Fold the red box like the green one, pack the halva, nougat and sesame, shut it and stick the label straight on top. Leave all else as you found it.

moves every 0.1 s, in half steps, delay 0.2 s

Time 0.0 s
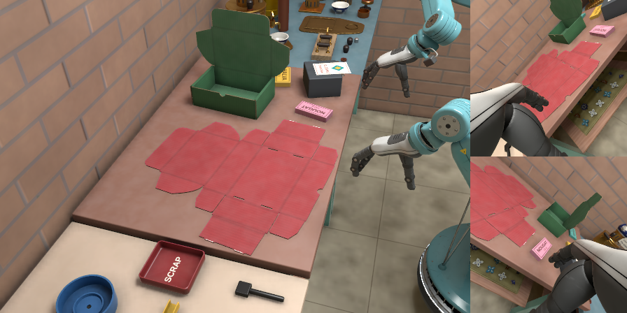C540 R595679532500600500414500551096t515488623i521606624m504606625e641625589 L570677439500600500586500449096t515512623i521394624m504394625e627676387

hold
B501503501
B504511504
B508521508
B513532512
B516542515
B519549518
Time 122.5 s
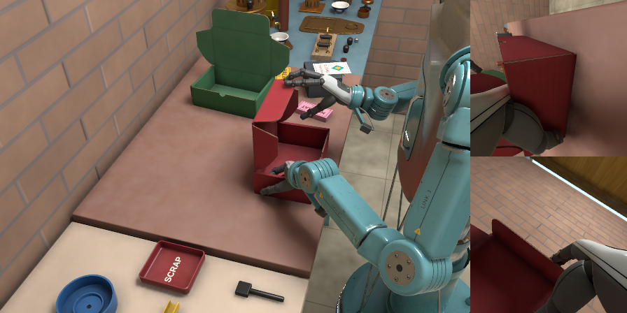C540 R528665506408538509462407503096t515488623i521604625m505603625e645674537 L506707466425563517469488406009t516468624i521444626m504445625e565669373

L513478494504500502500t500520499i500483499m500483500
R500500500 L536462485509498499500t500515500i500486500m500484501
L551450480515496498500t500506500m500490500
L557446479517496497500t500499500
L557448479515496498500
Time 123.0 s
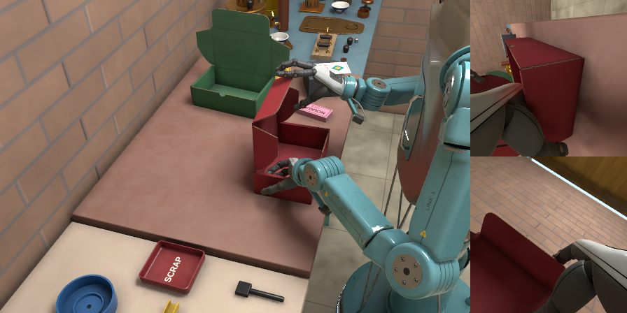C540 R524661509408538509462407503096t515488623i521602625m504606626e642674536 L509702465423561519469490405046t515487624i521425625m504425625e569669370

L557448479515496498500
L543458483513496499500
L523478491
hold
hold
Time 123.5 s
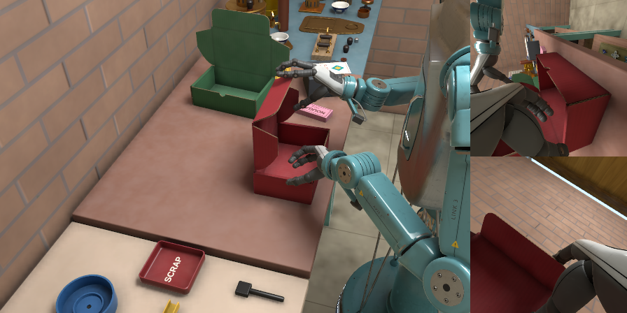C540 R524661508408538509463407503096t515488623i521602625m504606626e642674536 L523690460424560524472503404050t515486624i521421626m504421625e581665361

hold
hold
hold
R500500500
hold
L502500499
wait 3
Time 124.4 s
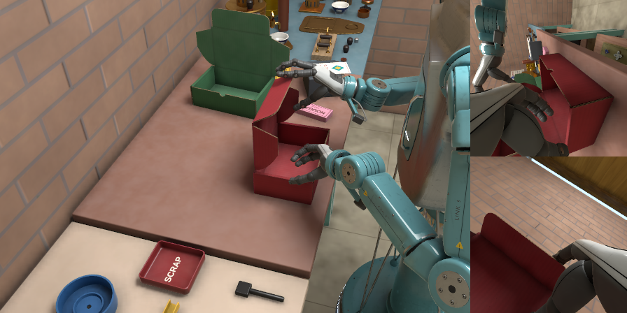C540 R524661508408538509462407503096t515488623i521602625m504606626e642674536 L524688460424560525473505404050t515486624i521421626m504421625e582665360

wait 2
R536480509503498498500t500506502i500501500m500499500 L487494459
R568466519506494494500t500511502i500495500m500493500 L473488418e481428415
R576476540513488487500i500491500m500489500 L462496396502502499500e476404402
R564500559519482481500i500491499m500489499 L457512400e472398416
R548522574521480478500t500503500i500497500m500496500 L442514404500500500500
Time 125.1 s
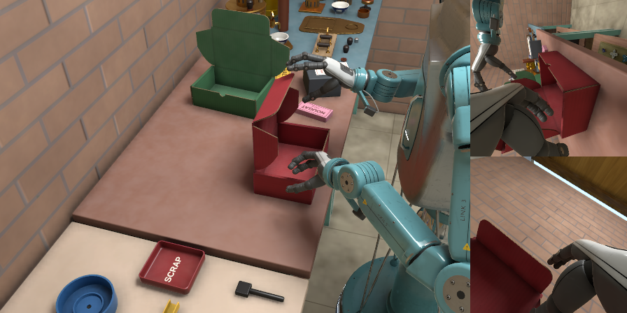C540 R533657511409540507460409500089t515496625i521598626m504601626e649671540 L521687449424560525473505404050t515486624i521421626m504421625e580658352

R535536580523480476500t500503500i500499500m500496500 L436504415
R528546581523480476500t500506500i500495500 L455498445498498501500
R527548582523480476500t500500499i500499500m500498500e524406565
R528548581521482478500t500507500i500496500m500497500e522418547 L499500498
R529550578522482475500t500499500i501502500m499500500e508414547
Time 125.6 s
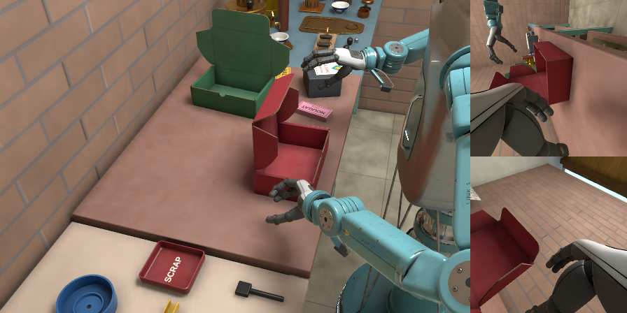C540 R544665530418557501445421474073t515503625i521589625m504592625e660647568 L508688429424560525472506404050t515486624i521421626m504421625e570634336

R527556568522482475500m500501500e479406557
R524560551521482478500i500503500m500501500e463414555
R518552517517486482500e482472520
R507538484515490486500e522550470
R501528464512492488500e552616417
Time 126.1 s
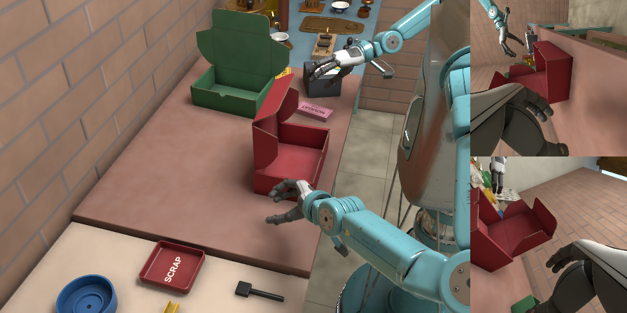C540 R552679546431572501437441450074t515503625i521591626m504592625e658625582 L509688429424560525473505404050t515486624i521421626m504421625e570634336

R500524462510492489500
R500530451515490486500
R499544433521488480500
R495548447524486478500
R493544481526486477500
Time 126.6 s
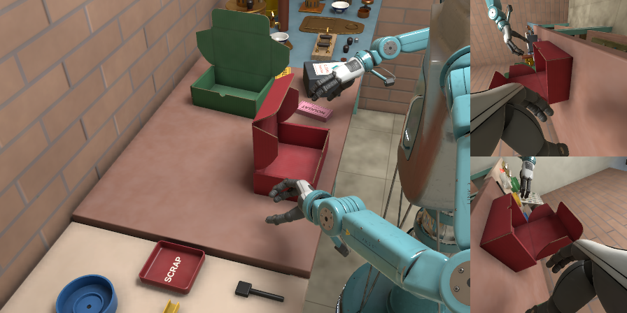C540 R552688536440579505436455438074t515502625i521592626m504592625e666647565 L509688429424560525473505404050t515486624i521421626m504421625e570634336

R493530530528486476500e457506526
R492512568528486476500e455478560
R493500591528484476500e454454578
R491494597526484477500e453446576
R494494574520488483500e466460551
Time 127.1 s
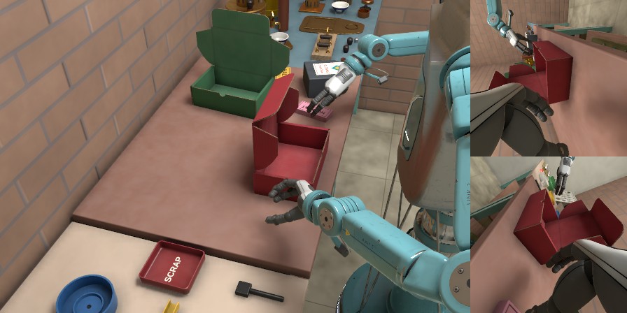C540 R551696538454587517437482424074t515502625i521592626m504592625e657655563 L509688429424560525473505404050t515486624i521421626m504421625e570634336

R496498535
hold
hold
hold
hold
R501520502t500502500i500498500m500497500
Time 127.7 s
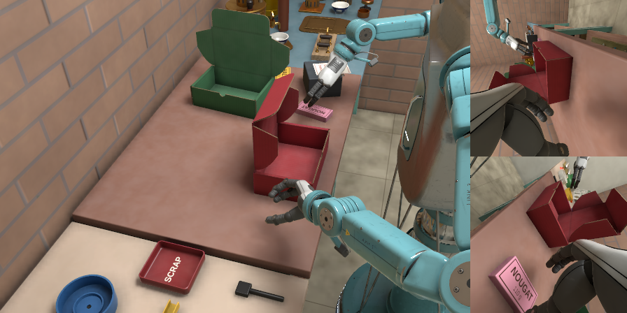C540 R550695553462589526443500418074t515502625i521592626m504592625e650647573 L509688429424560525473505404050t515486624i521421626m504421625e570634336

R499540503500502500500t500504500i500496500m500495500
R498550504
R498548501t500502500i500499500m500499500
R500540500t500506500i500497500m500498500
R500532500t499500500i501500500m500499500
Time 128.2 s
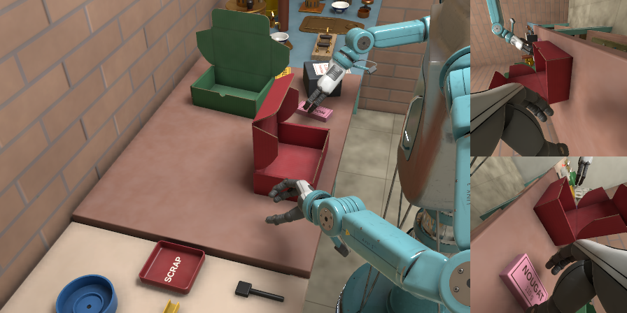C540 R550703554463589526442500418067t515506625i521588626m504587625e650650572 L509688429424560525473505404050t515486624i521421626m504421625e570634336

R500518500t500504500i500497500m500498500
Rt500498500i500499500m500501500
Rt500499500m500501500
Rt500501500i500498500m500497500
Rt500504500i500496500m500495500
Ri500496500m500495500
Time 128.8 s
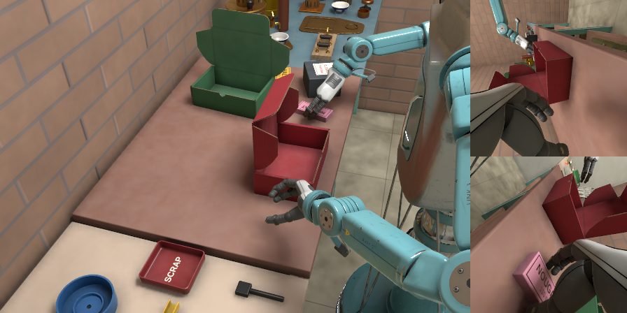C540 R550709554463589526442500418064t515508625i521586626m504587625e650652570 L509688429424560525473505404050t515486624i521421626m504421625e570634336

R498500501t500504500i500496500m500495500
Rt500504500i500495500m500495500
Rt500504500i500495500m500495500
Rt500504500i500495500m500495500
Rt500504500i500495500m500495500
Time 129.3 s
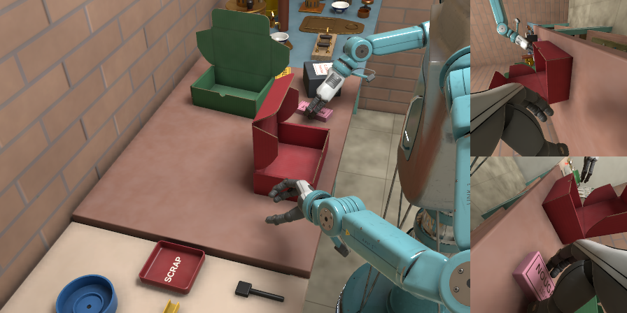C540 R550709554463589526442500418052t515513625i521580626m504580625e649652570 L509688429424560525473505404050t515486624i521421626m504421625e570634336

Rt500499500i500495500m500500499
Rt500504499i500498499m500499499
Rt500510499i500496499m500498499
Rt501514498i500494499m500496499
hold
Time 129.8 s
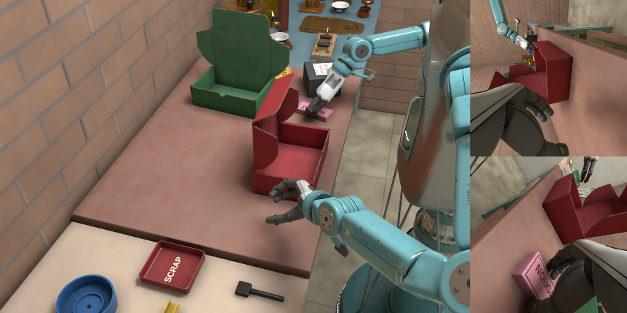C540 R550709554463589526442500418047t515514624i521575625m504576625e649652570 L509688429424560525473505404050t515486624i521421626m504421625e570634336

Ri500492499m500494499
R500502500
hold
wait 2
R502458496
R502420485
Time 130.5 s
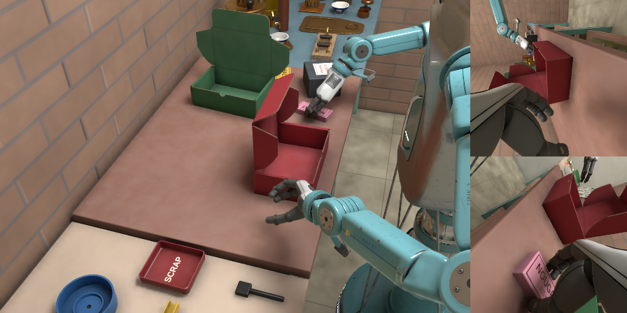C540 R550709554463589526442500418044t515516624i521575625m504575625e649652570 L509688429424560525473505404050t515486624i521421626m504421625e570634336

R501424452501492497500
R507454419500484496500e484514493
R509460403500476496500e477522489
R509452403499474498500
R508446406500472496500
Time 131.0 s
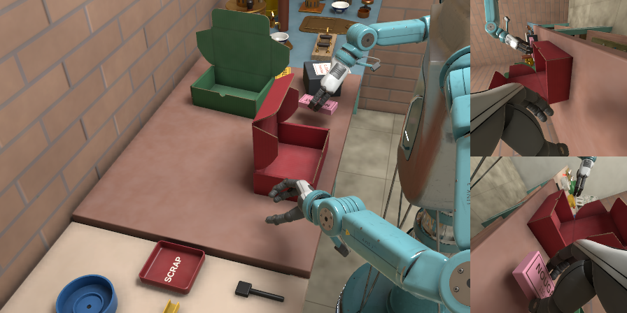C540 R551696545463590524447501415044t516516624i521575625m504575625e648650572 L509688429424560525473505404050t515486624i521421626m504421625e570634336

R507448404500472496500
R500460400500472496500
R490476396498474497500
R474488396497482499500e415556442
R458500401498494504500
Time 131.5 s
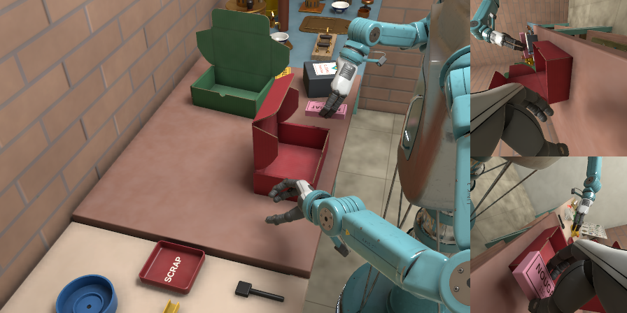C540 R552683517461591515471503404044t516516624i521575625m504575625e636657569 L509688429424560525473505404050t515486624i521421626m504421625e570634336

R438510414499508505500
R420516427498516508500
R413520434499514505500
R417520441500508504500
R447512462499504503500t499512498
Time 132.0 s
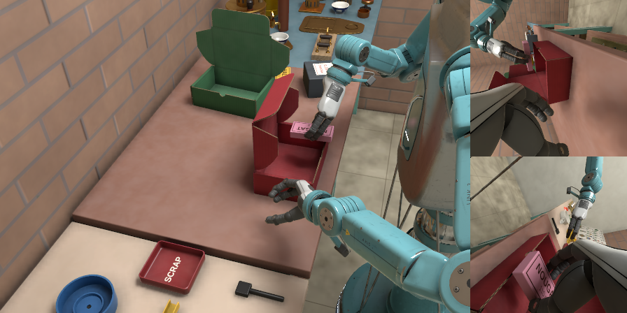C540 R537685494458590514469501405044t516516624i521575625m504575625e616669551 L509688429424560525473505404050t515486624i521421626m504421625e570634336

R478504487
hold
hold
hold
hold
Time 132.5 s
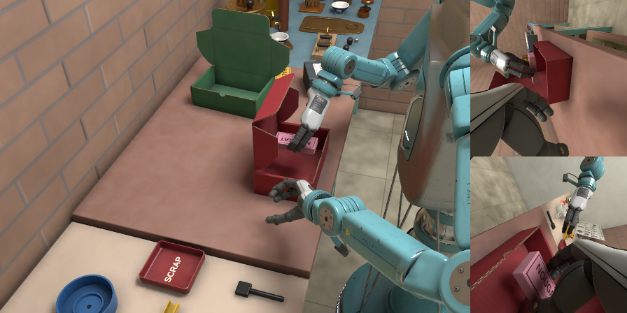C540 R528687488457589515467500406044t515516624i521575625m504575625e606671542 L509688429424560525473505404050t515486624i521421626m504421625e570634336

R493524504
R486546504
R489560502e520508490
R496560500
R500562500
R501560502
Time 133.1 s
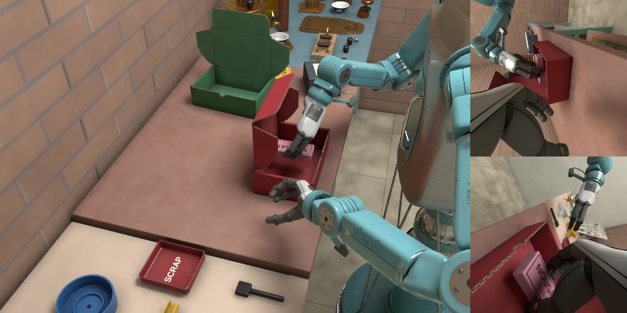C540 R526695488457589515467500406044t515516624i521575625m504575625e608672542 L509688429424560525473505404050t515486624i521421626m504421625e570634336

R502544499
R500526500
R500510500
R500504500t501509499i499495499m500496499
Rt500503500i500498500m500499500
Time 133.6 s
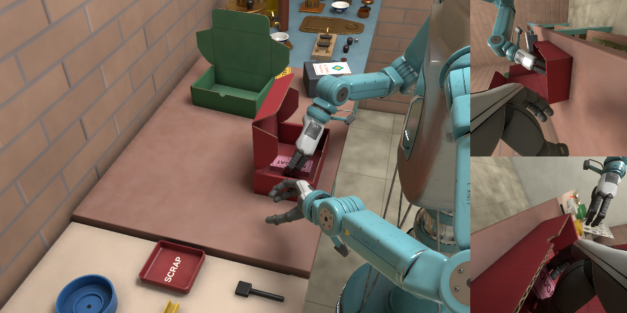C540 R526708488457589515467500406044t515516624i521575625m504575625e612673541 L509688429424560525473505404050t515486624i521421626m504421625e570634336

Rt500499500i500501500m500501500
Rt500499500i500502500m500502500
Rt500499500i500502500m500502500
Rt500498500i500502500m500502500
Rt500495500i500506500m500505500
R500500500t500496500m500505500
Rt500499500
hold
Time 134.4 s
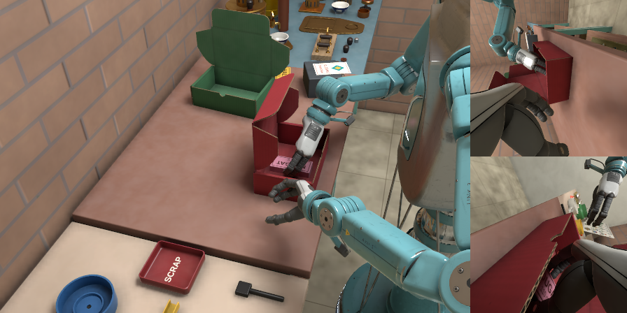C540 R526708488457589515467500406052t515512624i521579625m504579625e612673541 L509688429424560525473505404050t515486624i521421626m504421625e570634336

hold
hold
R504454500493510500500t500495500i500505500m500506500
R510410501486518499500t500490500i500511500m500511500
R519394512481520500500t500489500i500511500m500511500
R527406528481520500500
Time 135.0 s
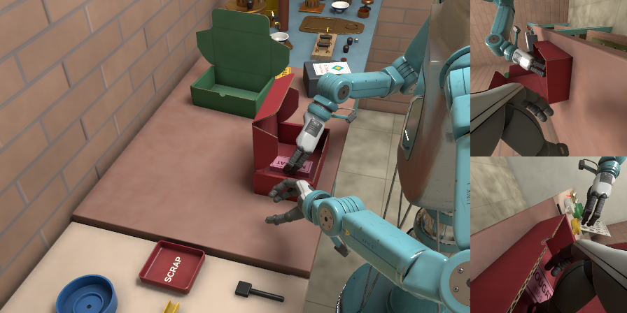C540 R526702488458590514463497407063t515508624i521586625m504586625e613673541 L509688429424560525473505404050t515486624i521421626m504421625e570634336

R540432558482520502500e549496531
R550458582482520502500e579490548
R556478595481520500500e597478558
R557482597481520500500
R557484597481520500500
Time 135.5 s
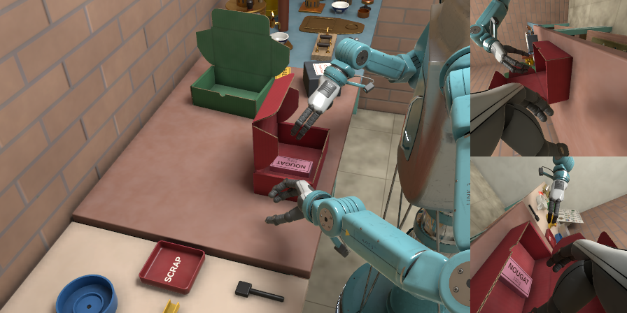C540 R535684499459591507448483416081t515499624i521595625m504595625e623672547 L509688429424560525473505404050t515486624i521421626m504421625e570634336

R557484597484520500500
R557484597486522499500e604436544
R556484595487524498500e600432530
R554484596489524497500e591432519
R549484599491524496500e581438509
